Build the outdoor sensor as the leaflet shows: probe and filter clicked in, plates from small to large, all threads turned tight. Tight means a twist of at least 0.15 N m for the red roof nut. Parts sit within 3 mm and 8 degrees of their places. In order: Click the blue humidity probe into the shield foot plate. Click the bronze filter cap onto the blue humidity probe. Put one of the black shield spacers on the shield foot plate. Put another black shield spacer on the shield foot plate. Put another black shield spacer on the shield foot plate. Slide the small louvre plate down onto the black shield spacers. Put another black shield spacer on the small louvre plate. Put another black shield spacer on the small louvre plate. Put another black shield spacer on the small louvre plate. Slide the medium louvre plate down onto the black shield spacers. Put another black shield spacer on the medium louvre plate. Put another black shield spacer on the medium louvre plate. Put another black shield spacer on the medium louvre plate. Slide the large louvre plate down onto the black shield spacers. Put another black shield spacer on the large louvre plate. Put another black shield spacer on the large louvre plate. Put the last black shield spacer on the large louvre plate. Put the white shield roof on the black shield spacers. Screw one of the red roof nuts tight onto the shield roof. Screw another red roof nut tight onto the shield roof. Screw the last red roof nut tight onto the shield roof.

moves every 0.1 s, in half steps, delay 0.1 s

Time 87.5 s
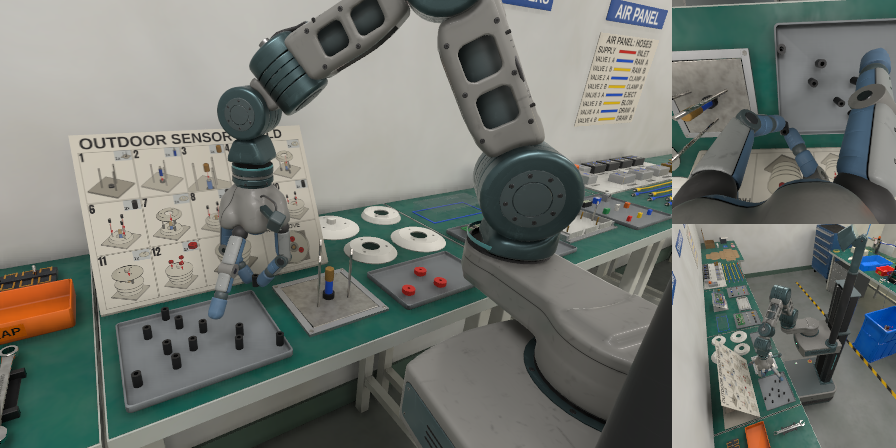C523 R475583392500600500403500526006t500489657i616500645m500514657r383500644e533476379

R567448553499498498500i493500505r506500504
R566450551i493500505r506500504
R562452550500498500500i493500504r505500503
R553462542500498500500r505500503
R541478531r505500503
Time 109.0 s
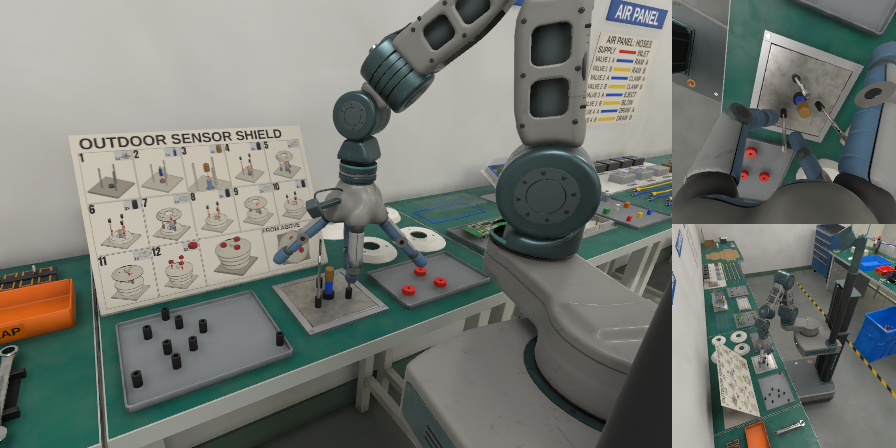C523 R512582403499600500493500600026t500477658i623500639m500522657r377500639e560470380

R504422511499502498500
R515456535499504498500
R528486563499506498500
R537502585500508500500
R540506594500510500500
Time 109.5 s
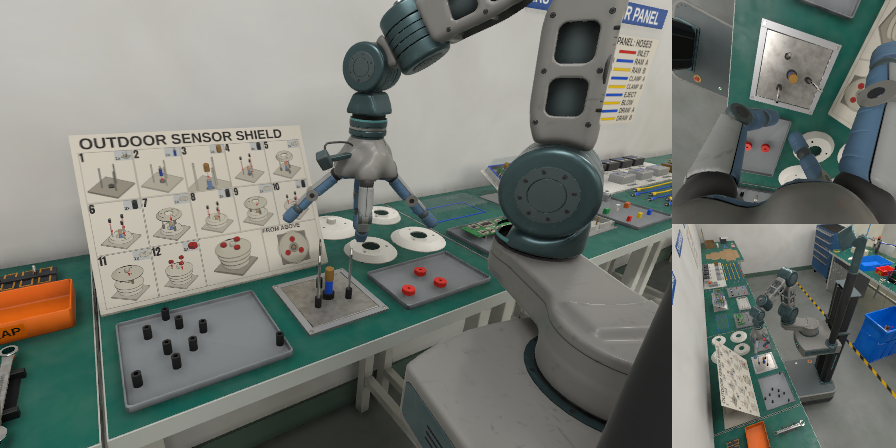C523 R516569412500600500496500600026t500477658i624500638m500522657r376500638e569469378

R542508600500510500500
R540508603500510500500
R536510604500510500500
R530510604502510499500
R524510606502508499500
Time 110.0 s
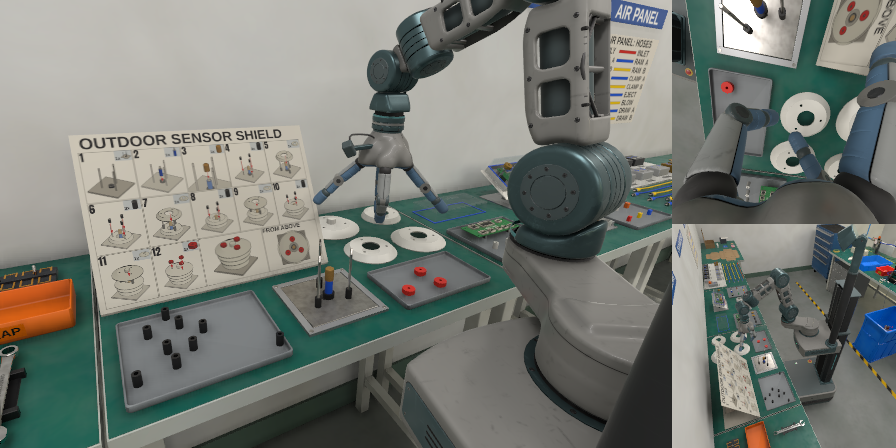C523 R527571440500600499505501600026t500477658i624500638m500522657r376500638e567471389

R519510607502508499500e488532569
R512512607502508499500
R510512608503506501500
R506512607503506501500
R506514607502508499500
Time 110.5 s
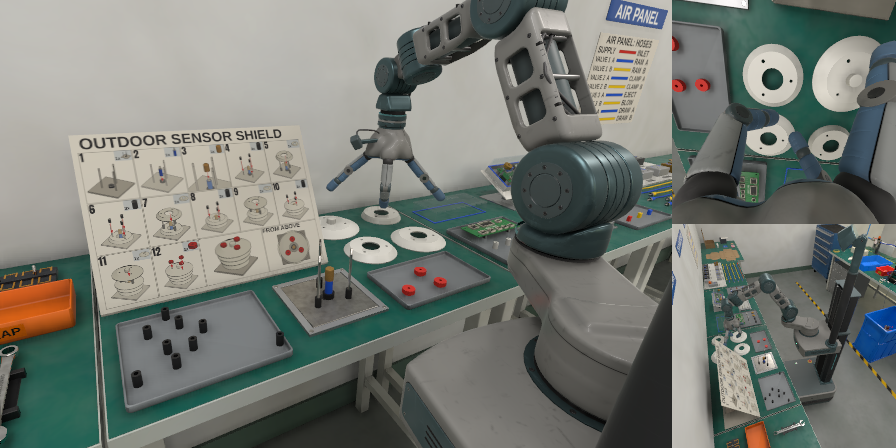C523 R531574468500600499512501599026t500477658i624500638m500522657r376500638e563480408

R506516607502508499500
R503522604503506501500
R504542587503506501500
R501564565
R499566536
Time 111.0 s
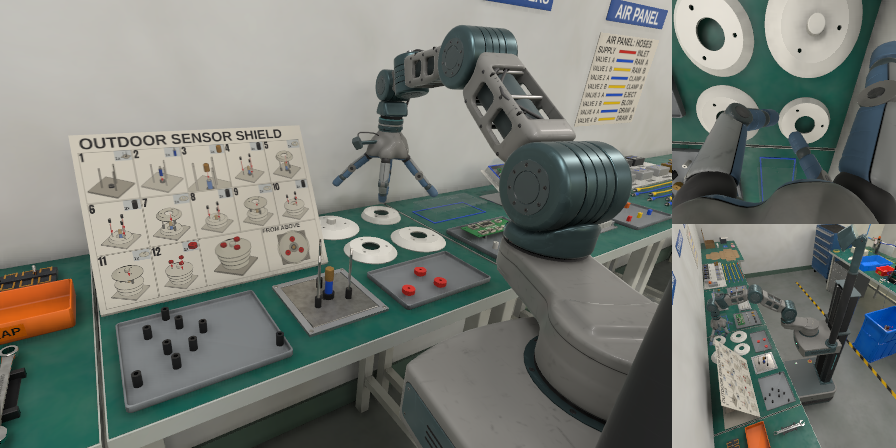C523 R534582494500600499518501598026t500478658i624500638m500522657r376500638e558498427

R496554514
R495530504
R496512499502500499500
hold
hold
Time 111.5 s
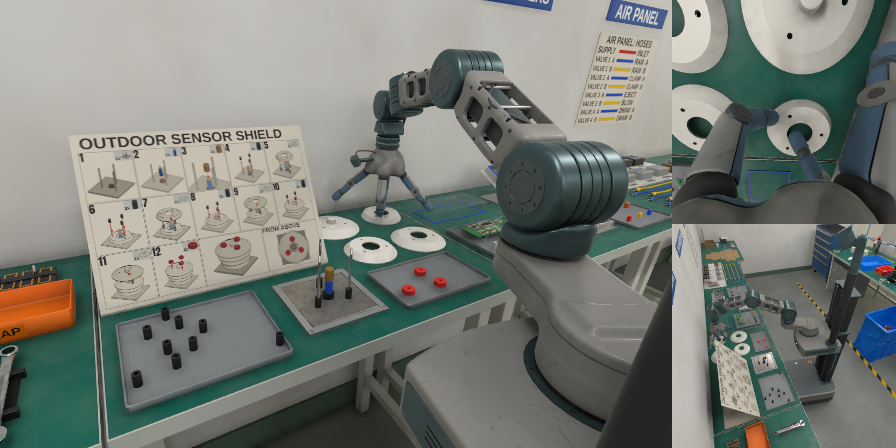C523 R534591497500600499518501598026t500478658i624500638m500522657r376500638e556507432

hold
hold
R500506500t500492500m500508501
R501514502
R501522502m500507500
R498528501
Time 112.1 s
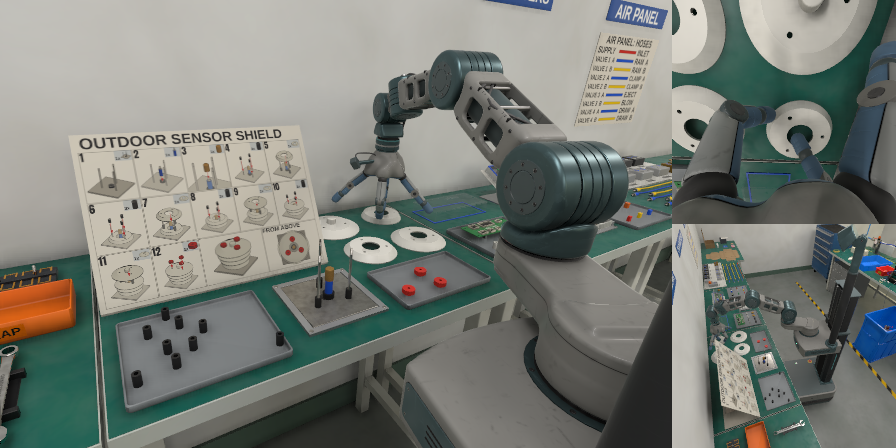C523 R534593498500600500518500598039t500471658i624500638m500529658r376500638e556507432

R499526498
R500520500
R500510500
hold
R500506500
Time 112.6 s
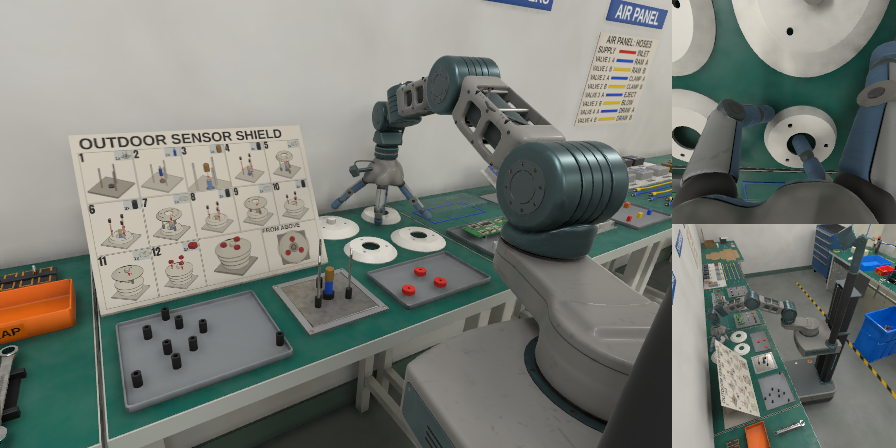C523 R533598498500600500518500598042t500470657i624500638m500530657r376500638e556510433

hold
Rt500505500m500496500
hold
Rt500505500
Rt500505500m500496500
Rt500505500m500496500
Rt500506500m500496500
Rt500506500m500496500
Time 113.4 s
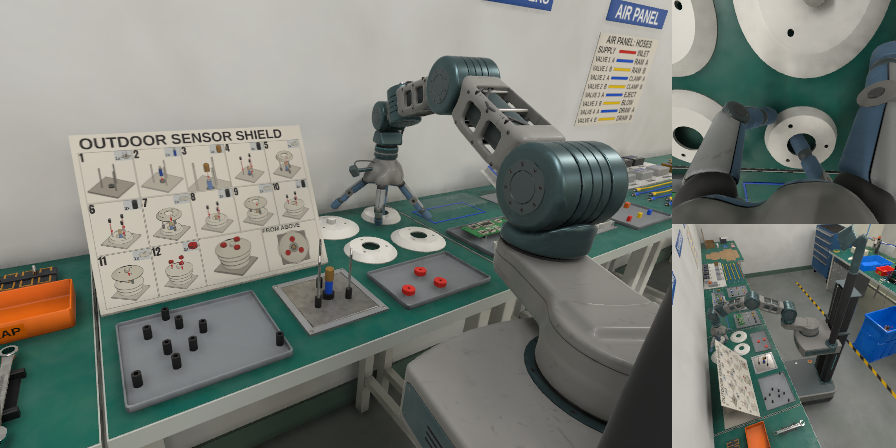C523 R533597497500600499518501598031t500475658i624500638m500525657r376500638e556510433

Rt500506500m500495500
Rt500502499m500499500
Rt500507496i498500502m500490495r501500501
Rt500514492i495500504m500480489r504500504
Rt500518490i493500506m500474485r507500506
Ri493500505r507500506
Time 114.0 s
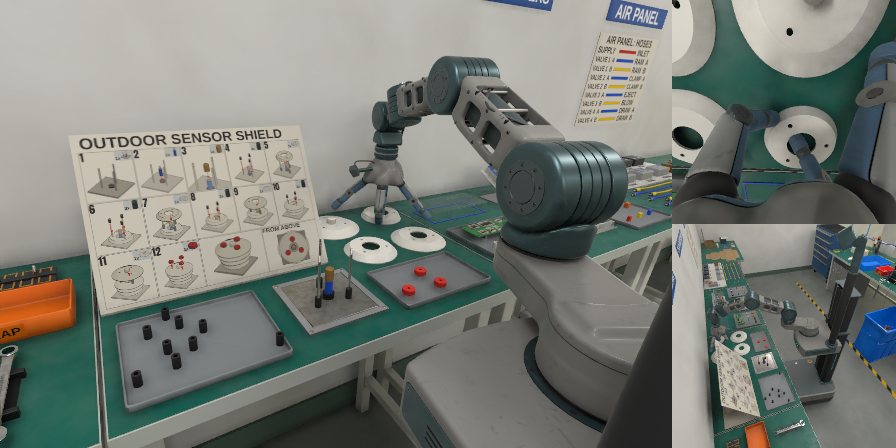C523 R533598498500600500518500598023t500480657i622500640m500522657r377500639e556510433

Rt500516492i493500505r507500506
Ri493500505r507500505
Ri493500505m500482490r507500505
Ri493500505r506500504
R500496500t500509496i493500504m500483490r507500504
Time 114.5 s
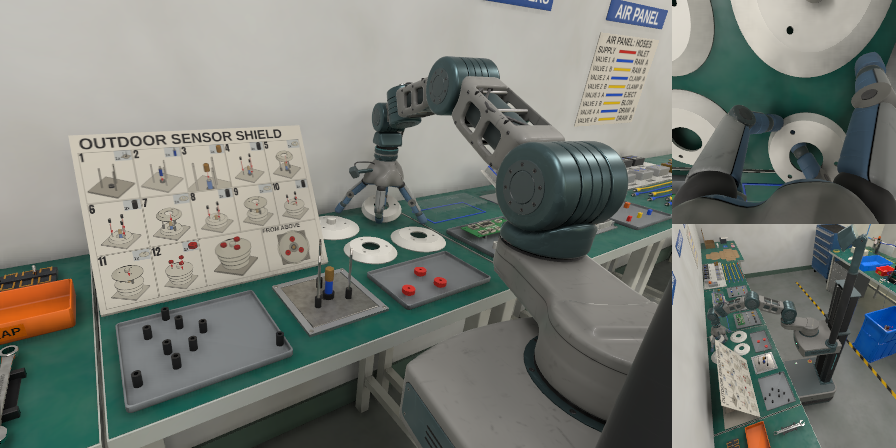C523 R533598498500600500518500598010t500486654i612500647m500516654r388500648e556510433

R500476500t500508496i493500504m500484491r506500504
R501452497t500507497i493500504r506500504
R500434481m500485492r505500503
R498430461497498499500i495500503m500486492r502500501
R498446432493494498500i495500503
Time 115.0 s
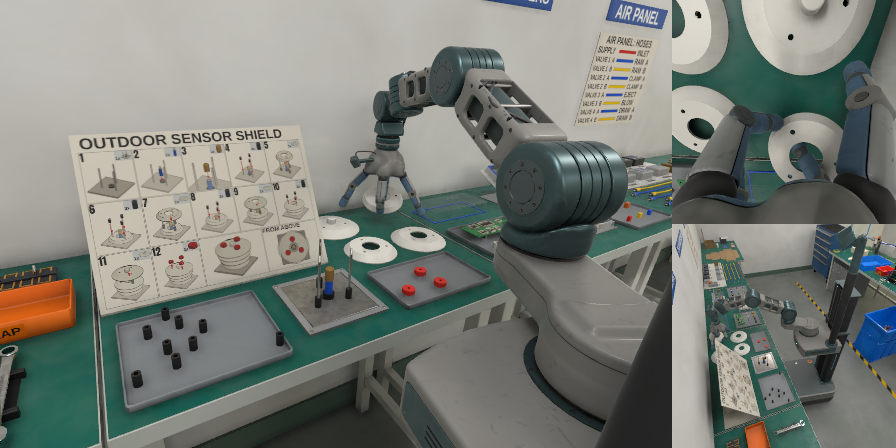C523 R533590496500600500518500598011t500486654i602500653m500516654r396500653e556504431

R497468409491492499500e520434450
R498478398491492499500t500506497r501500500
R499480396491492499500r502500501
R497482394489492499500
R497480394489492499500r503500501
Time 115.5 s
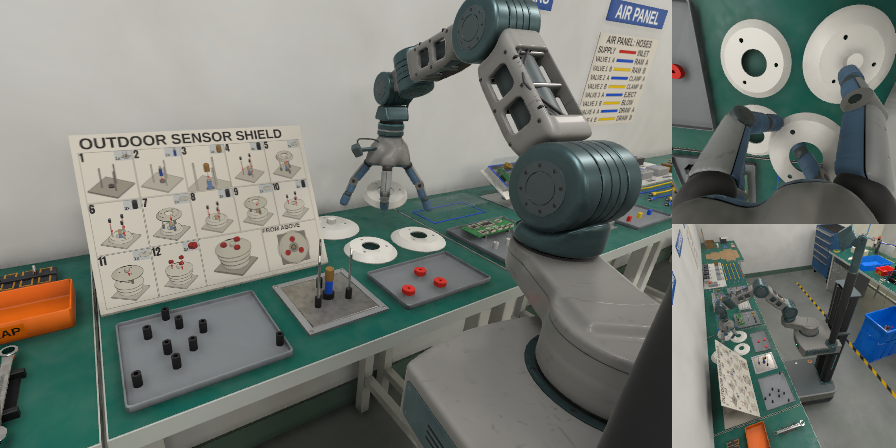C523 R533580473501600494512505599011t500486654i597500656m500516655r398500654e561487417

R498480394489492499500
R497480394489492499500
R495482395489492499500r502500501
R493482395489492499500
R485482398489490499500
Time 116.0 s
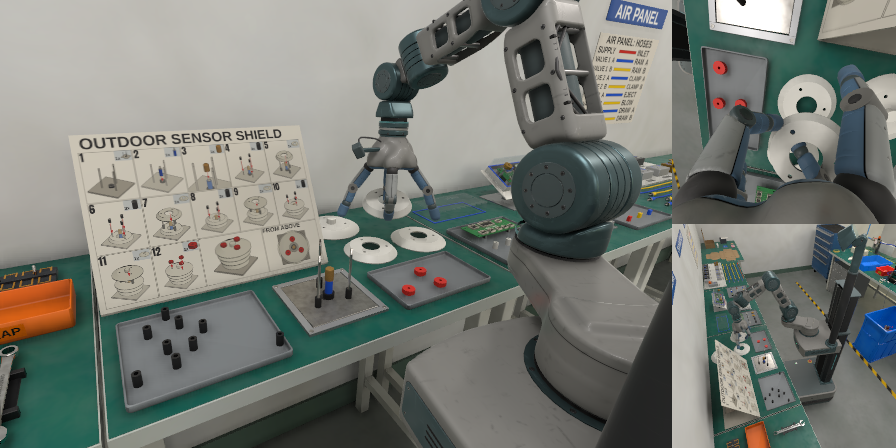C523 R532575445503599487505513599011t500486654i597500656m500516655r401500655e565475401

R477482398487490500500
R465482402487490500500
R454482405485488500500
R443484411484486501500
R438486415484486501500
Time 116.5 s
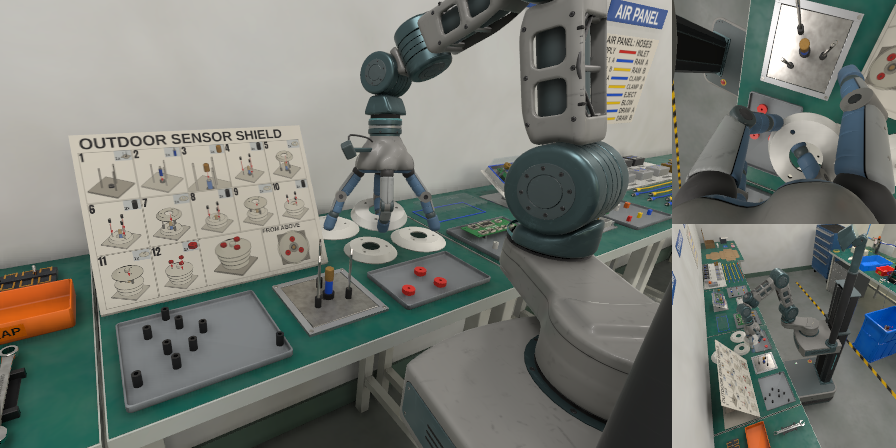C523 R524570418504597478496523597011t500486654i597500656m500516655r402500656e566471389

R434486416484486501500
R435490418484488501500
R445504431486490502500e460508506
R457520448489492504500
R476534470
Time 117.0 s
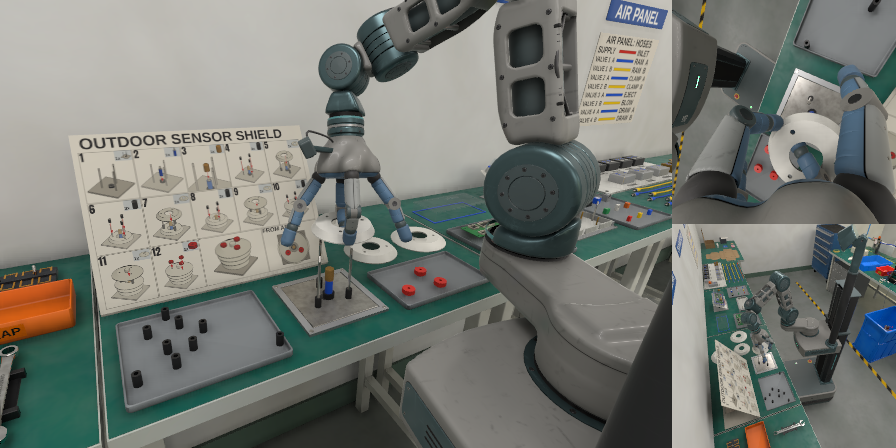C523 R508568396507594466485535592011t500486654i597500656m500516655r402500656e556471387

R490542486496498501500
R497530497
hold
hold
hold
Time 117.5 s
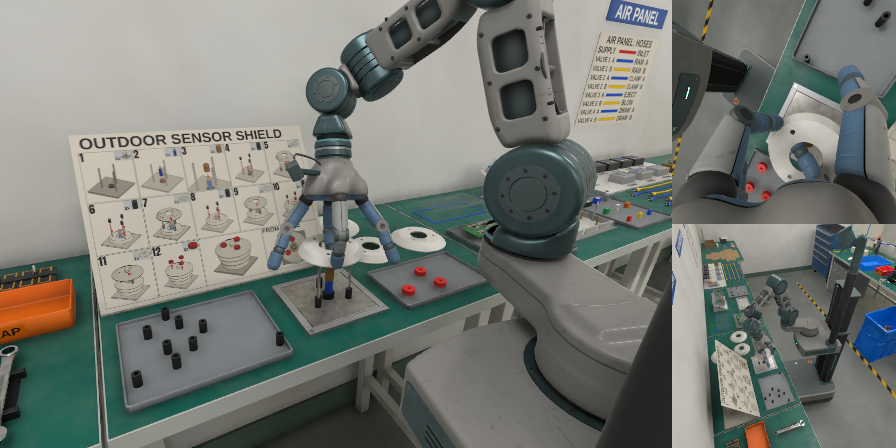C523 R505575392507593463482538591011t500486654i597500656m500516655r402500656e550473389

hold
Rt500504498m500489494
Rt500501499m500496498
Rt500499500m500501500
Rt500497500m500503500
Rt500495500m500505500
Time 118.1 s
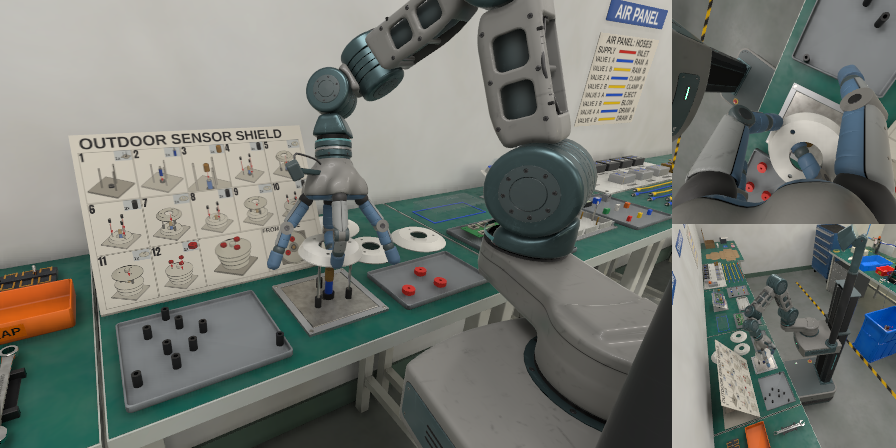C523 R505575392507593463482538591014t500485654i597500656m500518655r402500656e550473389

Rt500487502i513500493m500511501r487500493
Ri520500488m500512502r485500491
Rt500491502i520500487r482500488
R501498502i515500489m500507501r486500490
R498488513t500498501i510500492m500505501r489500492
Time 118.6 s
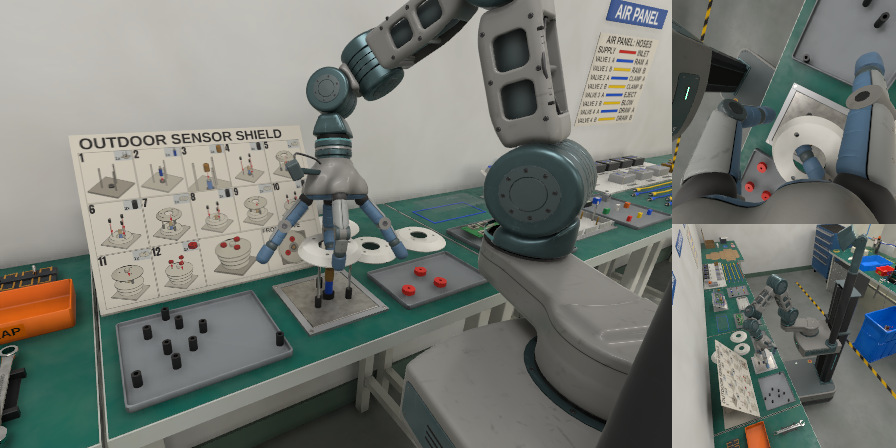C523 R505575392507593463482538591040t500471656i616500645m500530657r387500646e550473389

R495474525m500502501r493500494
R494462527m500498501r495500496
R493458525502500499500i502500498m500497500
R496470520509500501500
R498490513516500503500
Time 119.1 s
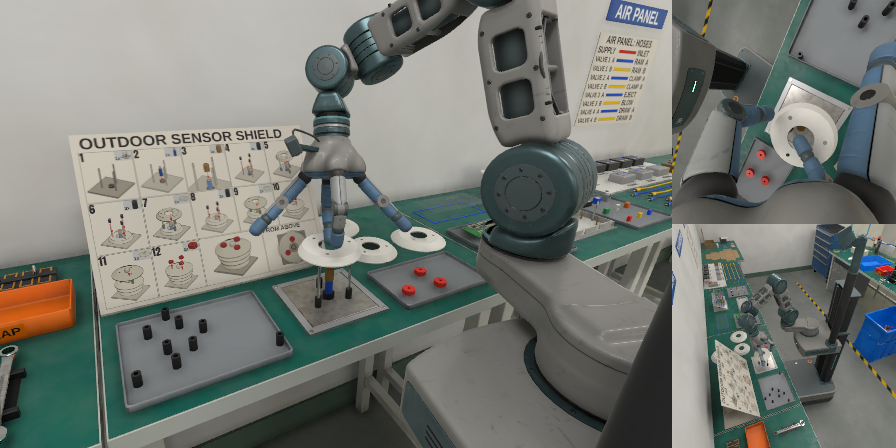C523 R504567397507593464482537591043t500470657i623500639m500532658r377500639e551473390

R500502508525500505500
R499508509531500505500
R499510509533500506500
R499510509533500506500
R498506507526500504500
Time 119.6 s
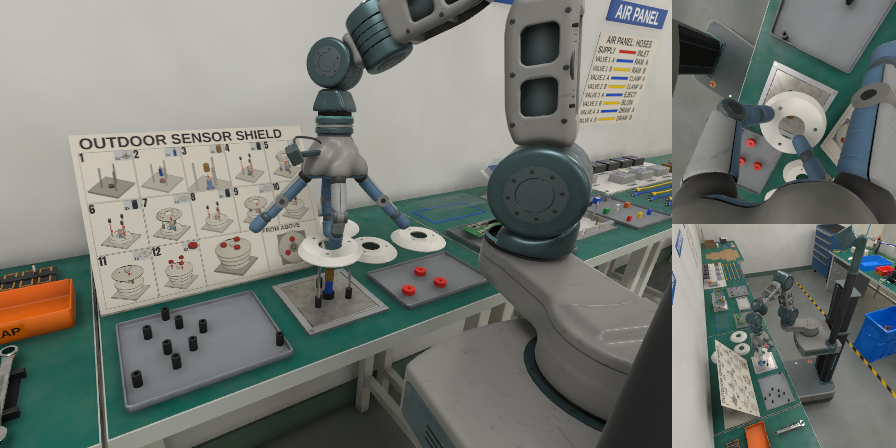C523 R503568401502599488481512597042t500470657i624500638m500531658r376500639e558470382

R499504504520500504500
hold
hold
hold
R500502500t500494500m500506500
R500504500t500482500m500518500
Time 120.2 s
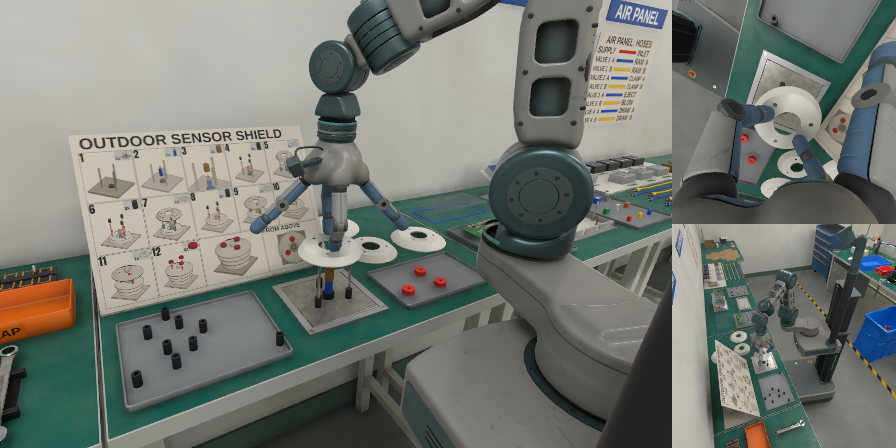C523 R503569403500600500481500598042t500470657i624500638m500531658r376500639e561469377

Rt500471500m500529500
R500502500t500466500m500534500
R500502500
R500504500
hold
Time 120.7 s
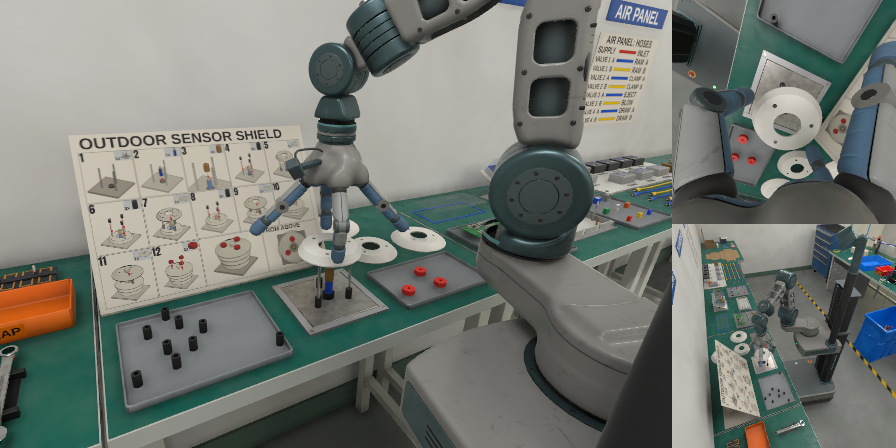C523 R503570403500600500481500598112t500433658i624500638m500564658r376500639e561469378

hold
hold
R498514507t500505500m500496500
R497528511
R499530509t500505500m500496500
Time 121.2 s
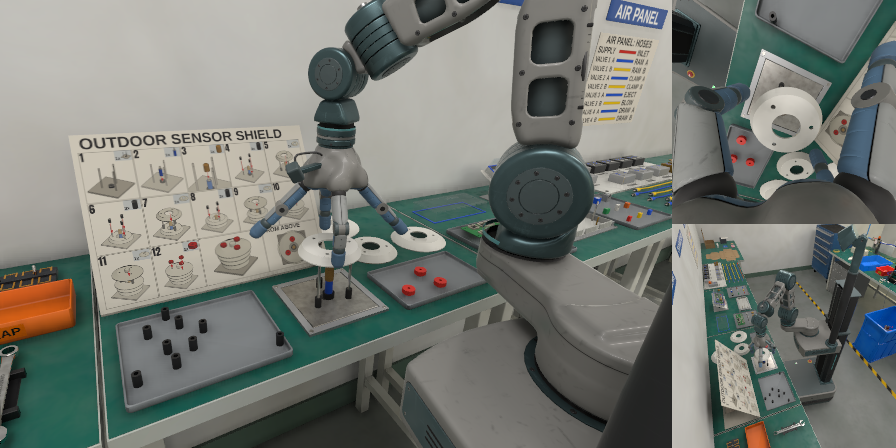C523 R503572403500600500481500598117t500432658i624500638m500568658r376500639e560469378

R499522503t500505500m500496500
R500512500t500505500m500496500
Rt500505500m500496500
Rt500505500m500496500
Rt500505500m500496500
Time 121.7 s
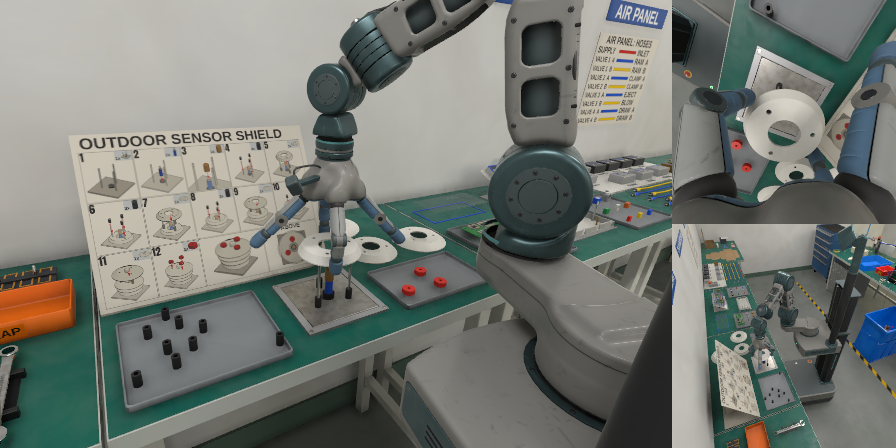C523 R502576404500600500481500598104t500439658i624500638m500563658r376500639e557470380

Rt500502500
Rt500506499i498500502m500488499r502500502
R501498497500504500500t500511499i494500505m500480498r505500505
R501494497500512500500t500513499i493500506m500479498r507500506
R501494497500524500500t500514498i493500506m500478497r507500506
R501498496500532500500i493500505r507500506
R501500496500536500500i493500505r507500505
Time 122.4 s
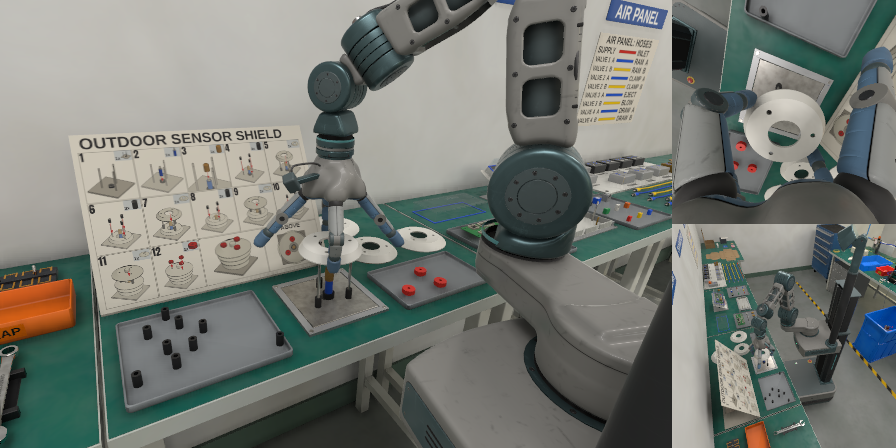C523 R503575404500600500490500600101t500441657i618500644m500561657r382500644e557470379

R501500496500536500500i493500505r506500504
R501500496500530500500i493500505r504500503
R501500497500522500500i493500505r506500504
hold
Ri498500501r502500501
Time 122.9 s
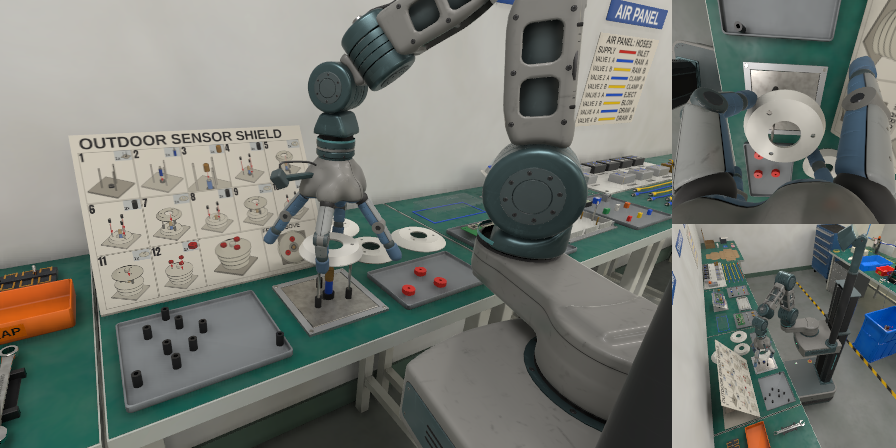C523 R503575403500600500519500598100t500442657i608500651m500561657r391500650e557469378

R500498500500500500500i502500498r501500500
Rr501500501
Ri499500500r504500502
R499502498i494500503
R499504496i493500504r501500500
